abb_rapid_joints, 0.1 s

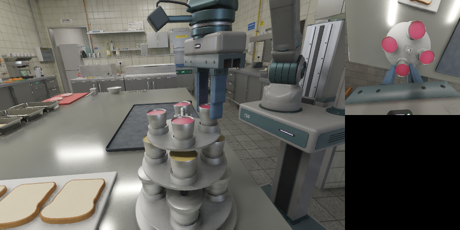R joints -26 33 1 79 -1 68 25, 575 264 1077, 1 1 -100, 4 -100 -1, 36. Torso joints 546. Camera 728 522 1170, -29 -90 -33, -95 32 -5
MoveAbsJ [-26.1,32.7,1.5,79.1,-0.7,67.6,25.4], vmax, fine, tool0;
g_MoveTo 36.0;
Set_torso [545.8];

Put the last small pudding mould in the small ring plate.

MoveAbsJ [-26.1,32.9,1.5,79.6,-0.7,66.9,25.4], vmax, fine, tool0;
g_MoveTo 1.2;
